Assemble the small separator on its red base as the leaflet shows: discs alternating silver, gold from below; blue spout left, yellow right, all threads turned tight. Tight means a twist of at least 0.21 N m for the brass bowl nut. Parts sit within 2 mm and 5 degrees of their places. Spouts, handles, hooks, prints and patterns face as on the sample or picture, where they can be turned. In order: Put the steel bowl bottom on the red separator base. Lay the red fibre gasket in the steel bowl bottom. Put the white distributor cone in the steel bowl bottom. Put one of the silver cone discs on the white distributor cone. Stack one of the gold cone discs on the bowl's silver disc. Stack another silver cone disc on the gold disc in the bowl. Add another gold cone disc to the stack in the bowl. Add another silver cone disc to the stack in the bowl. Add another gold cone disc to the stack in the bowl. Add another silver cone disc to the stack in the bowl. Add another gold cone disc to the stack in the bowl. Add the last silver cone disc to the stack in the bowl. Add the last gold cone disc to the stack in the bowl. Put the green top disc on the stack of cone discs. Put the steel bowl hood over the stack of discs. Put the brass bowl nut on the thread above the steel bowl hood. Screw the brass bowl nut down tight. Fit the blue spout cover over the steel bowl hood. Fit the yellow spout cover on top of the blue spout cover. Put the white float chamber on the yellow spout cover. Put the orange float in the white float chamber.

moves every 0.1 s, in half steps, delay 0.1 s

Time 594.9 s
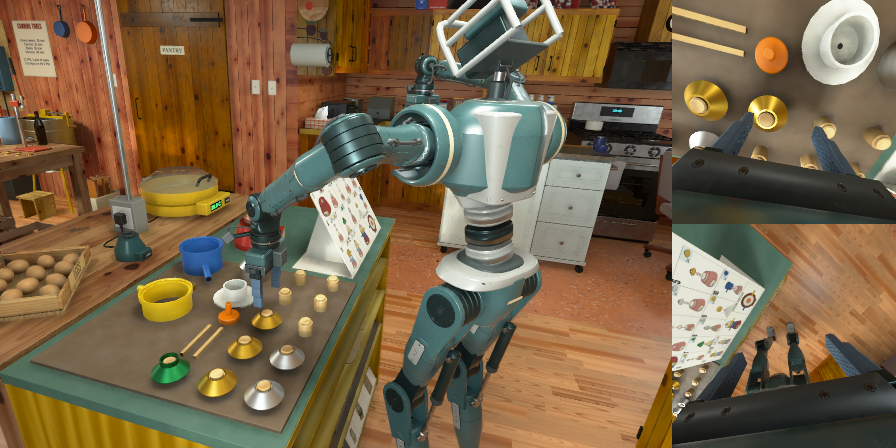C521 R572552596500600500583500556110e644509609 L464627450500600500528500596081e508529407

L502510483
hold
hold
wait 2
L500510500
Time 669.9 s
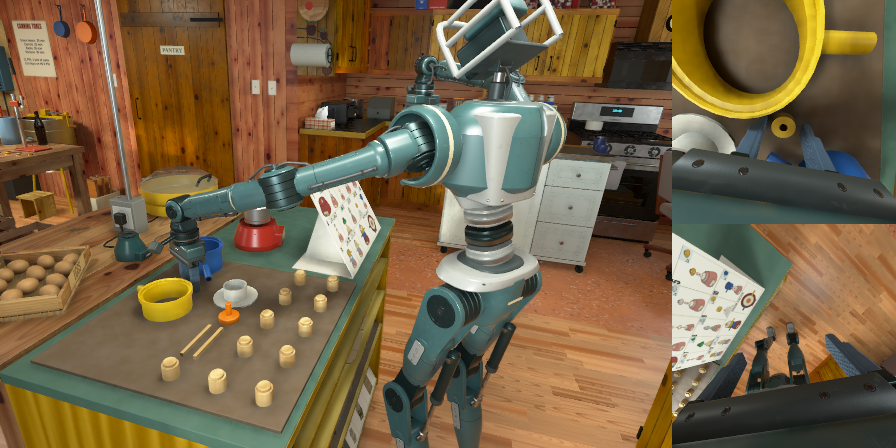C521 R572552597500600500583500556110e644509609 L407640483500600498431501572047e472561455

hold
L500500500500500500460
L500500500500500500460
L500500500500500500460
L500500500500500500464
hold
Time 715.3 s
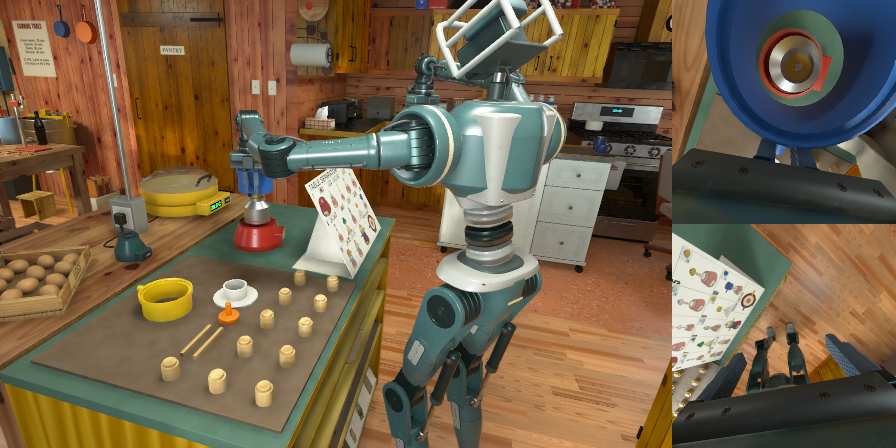C521 R572552597500600500583500556110e644510609 L437595547499600499600501503017e468551479

L499586499
L501590499
L503582500
L500558500
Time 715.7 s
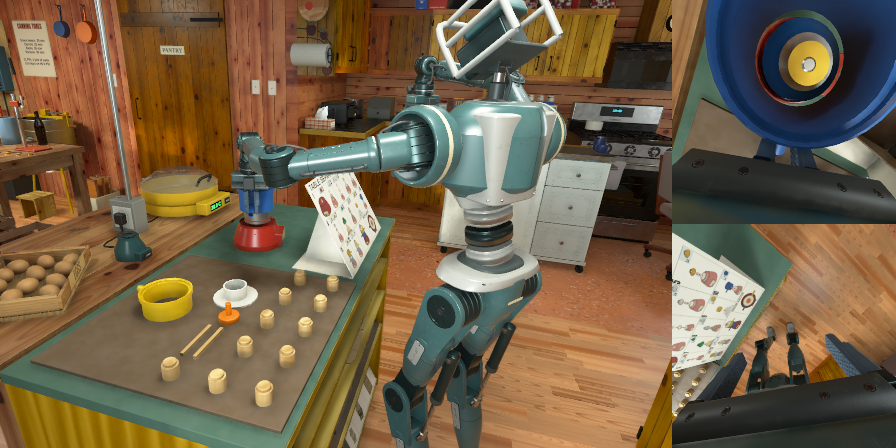C521 R571552597500600500583500556110e644510609 L437612546500600500600500503017e469557478

L499536501
L500520500
L501516501
L500508500
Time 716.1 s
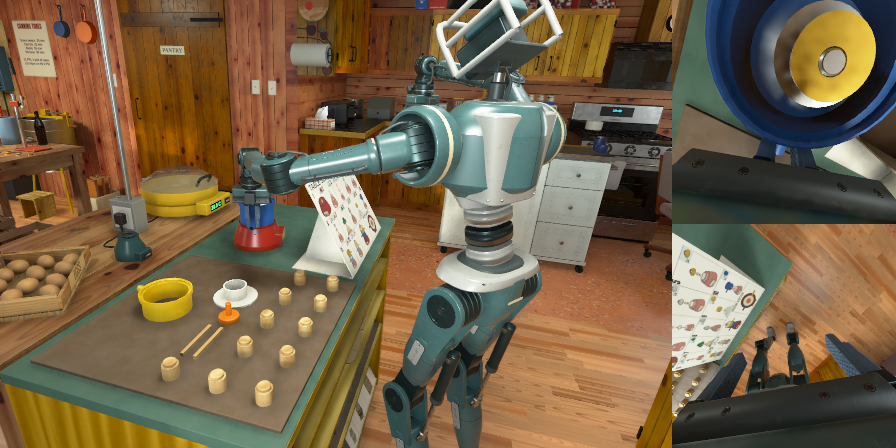C521 R571552597500600500583500556110e644510609 L437622546500600500600500503017e470560479

hold
hold
L500500500500500500515
hold
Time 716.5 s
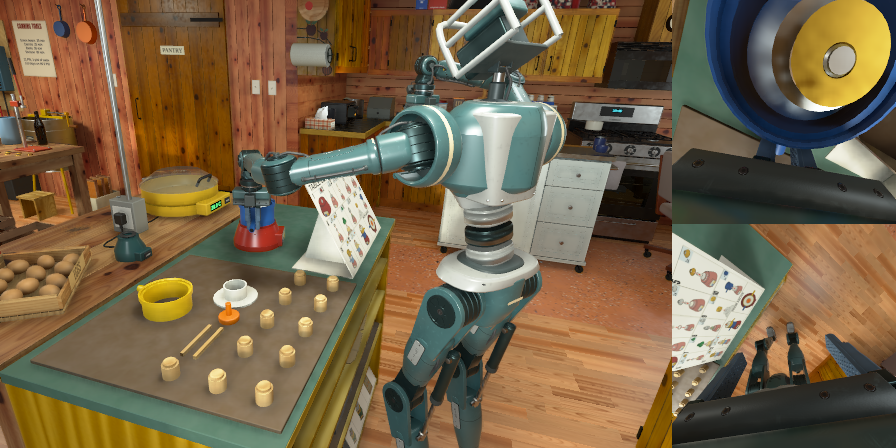C521 R572552597500600500583500556110e644510609 L437623546500600500600500503017e470560479

hold
hold
L500490500
L500472500
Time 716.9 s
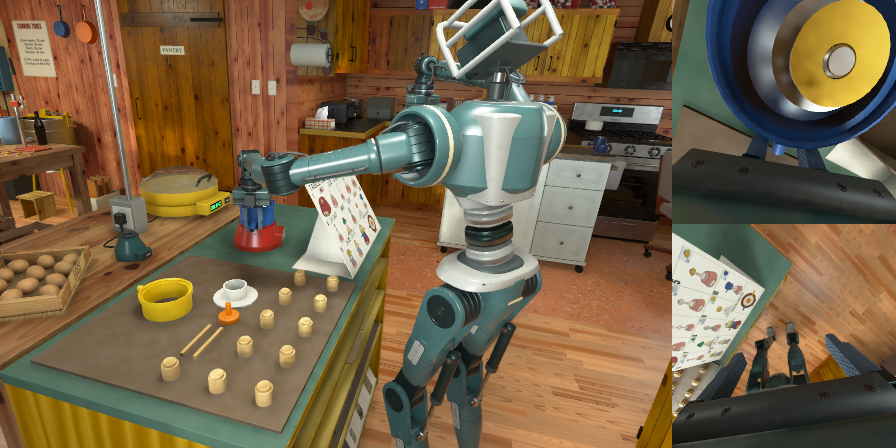C521 R572552597500600500583500556110e644510609 L437623546500600500600500503032e470560479

L500460494
L498462484
L498474470500492500500
L497486456500482500500
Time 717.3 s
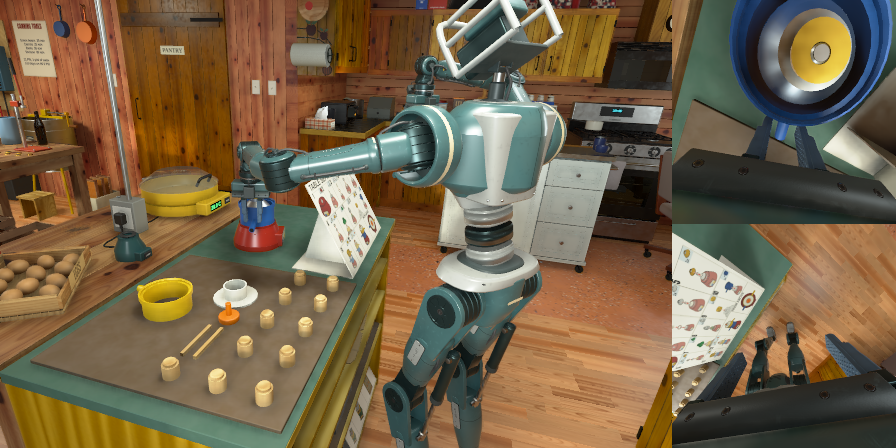C521 R572552597500600500583500556110e644510609 L437615544499600500600501503032e469558477

L497498436500474500494
L494504414499468499500
L490508400499464499500
L487508397501462499500
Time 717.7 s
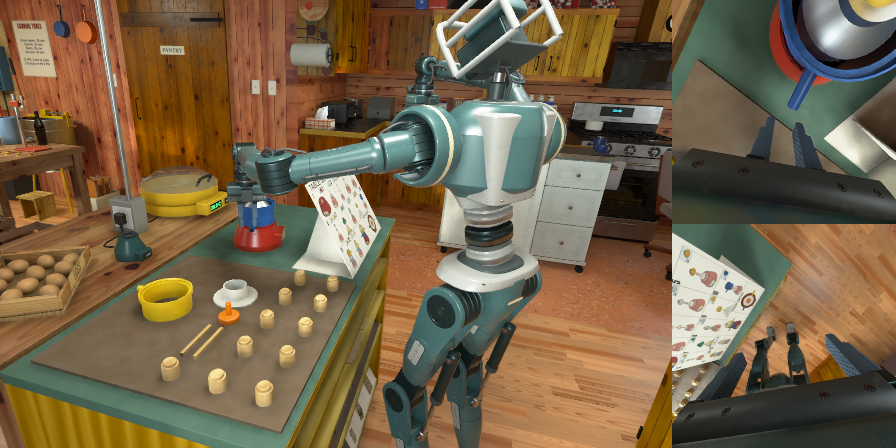C521 R572552597500600500583500556110e644510609 L436615529499600499597501523026e469556465

L480508399500464500500
L474506403500464500500
L464508410499464499500
L454508409499462499500
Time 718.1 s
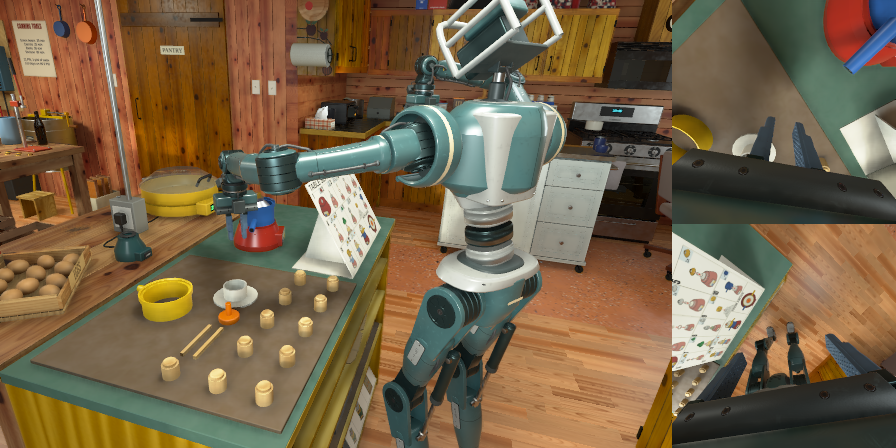C521 R572552597500600500583500556110e644510609 L432616509499600500588501548026e472551448

L447510414500464500500
L441510417500464500500
L441512422500464500500
L446514429500464500500
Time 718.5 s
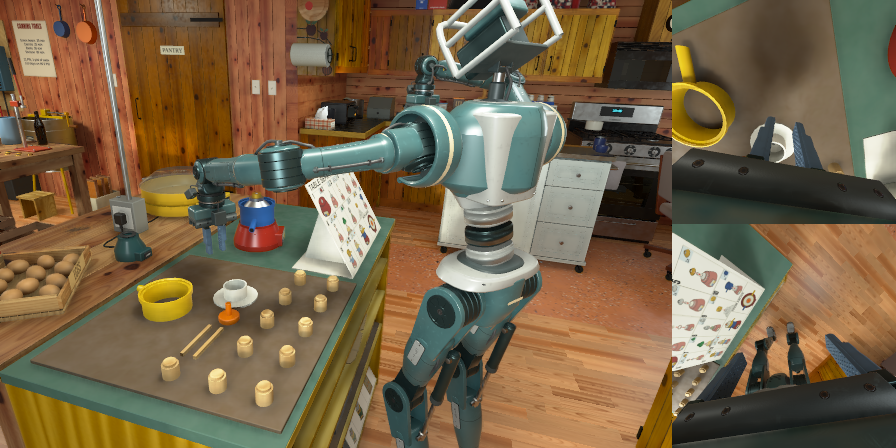C521 R572552596500600500583500556110e644510609 L421619491500600500572500569026e475547441

L453520430499470501500
L456528430497476500500
L463530437500482500500
L475530451500488500500
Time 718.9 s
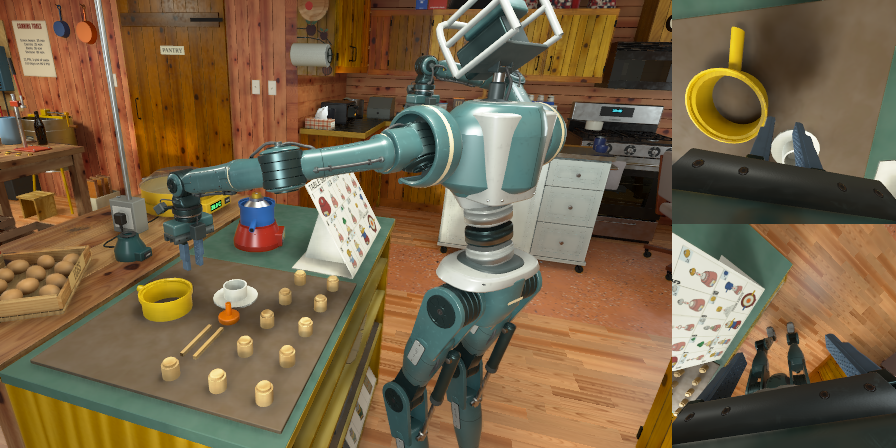C521 R572552596500600500583500556110e644510609 L411623476501600499556501583026e475548441

L485520469499492501500
L494510486
L499502499
hold
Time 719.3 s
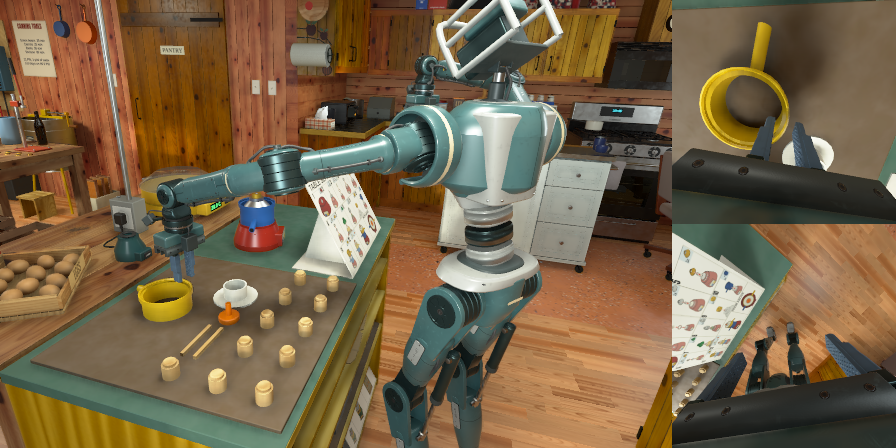C521 R572552597500600500583500556110e644510609 L409627470500600499552501585026e475549442

hold
hold
L500510500
L500524500
L501536501
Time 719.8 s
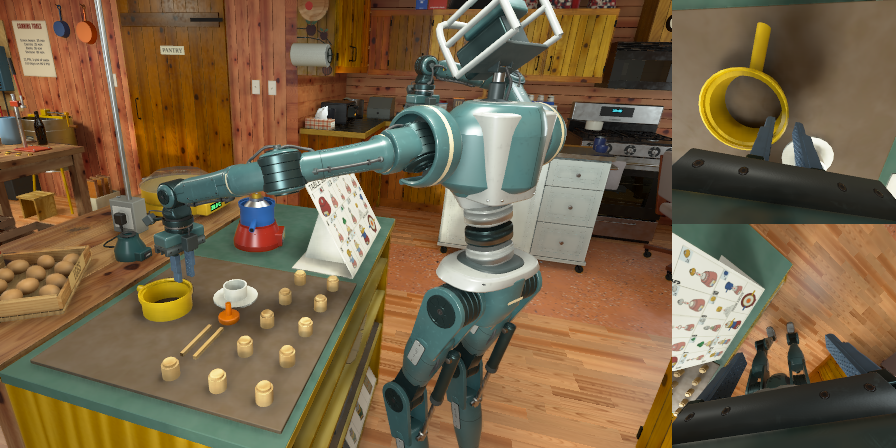C521 R572552597500600500583500556110e644510609 L409627470500600499552501585026e474550442

L501538501
L500532500
L500522500
L500512500
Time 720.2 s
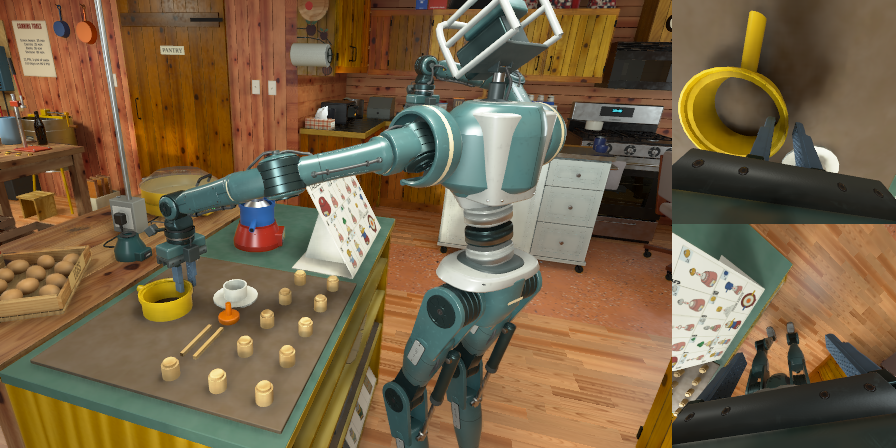C521 R571552597500600500583500556110e644510609 L409634471500600499552501585026e474553444

hold
hold
hold
L500498500500500500474
hold
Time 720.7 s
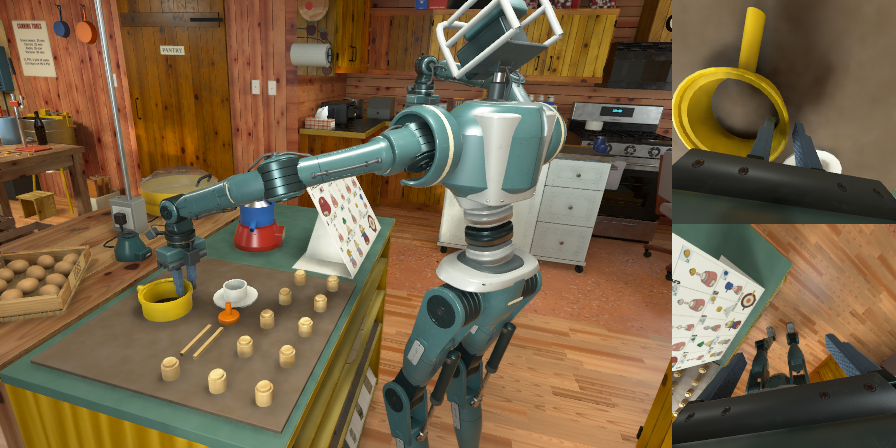C521 R572552597500600500583500556110e644510609 L409636471500600499552501585026e474554445

hold
hold
hold
hold
